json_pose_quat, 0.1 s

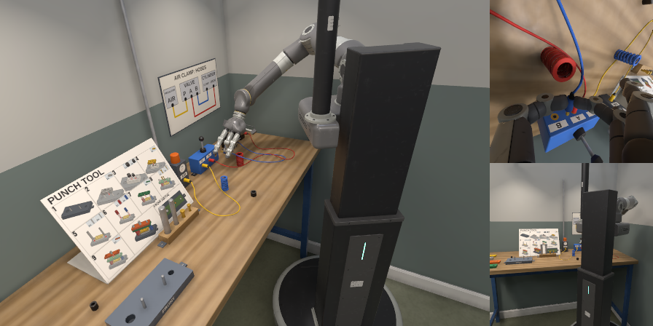R 358 469 65, -43 37 -83, -83 20 52, 6, tips 0 -17 156, 30 95 176, 0 12 158, -30 95 176. Base. Camera -840 387 693, 87 0 -50, -3 -100 -6
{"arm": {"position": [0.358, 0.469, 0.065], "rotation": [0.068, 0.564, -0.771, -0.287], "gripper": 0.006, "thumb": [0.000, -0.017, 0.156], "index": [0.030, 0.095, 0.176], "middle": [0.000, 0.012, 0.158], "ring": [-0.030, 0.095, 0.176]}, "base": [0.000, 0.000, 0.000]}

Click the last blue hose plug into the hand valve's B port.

{"arm": {"position": [0.366, 0.479, 0.050], "rotation": [0.064, 0.526, -0.793, -0.299], "gripper": 0.000, "thumb": [0.000, 0.002, 0.144], "index": [0.030, 0.095, 0.177], "middle": [0.000, -0.017, 0.138], "ring": [-0.030, 0.095, 0.177]}}
